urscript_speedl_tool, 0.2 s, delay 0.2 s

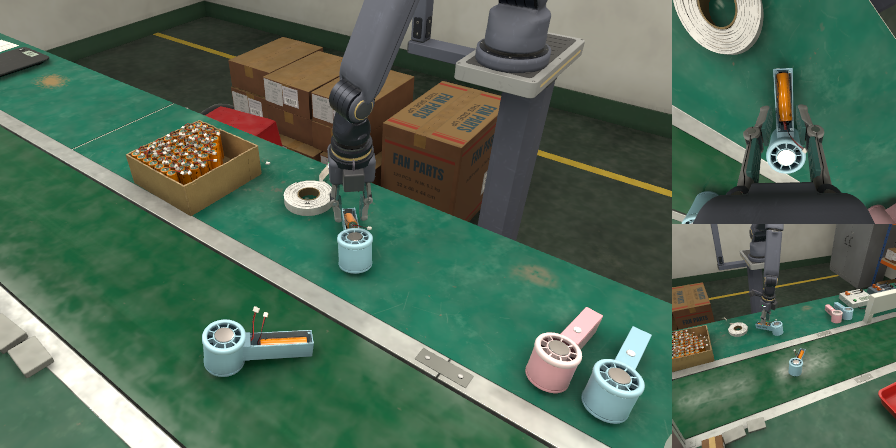R 14 558 743, -1 99 17, 100 -1 8, 31. Camera 622, -1 62 78, 100 2 0

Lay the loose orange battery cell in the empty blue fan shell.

speedl(in_tool([0.081, 0.036, -0.161, 0.02, -0.52, 0.01]), a=5)
rq_move(67)
